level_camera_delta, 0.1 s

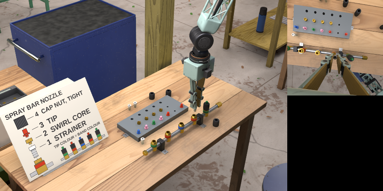R 245 1106 1540, 1 100 1, 72 -1 69, 16. Base. Camera 1248, 0 57 82, 100 0 0

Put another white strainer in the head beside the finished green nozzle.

R498508493498499501496 B500500500
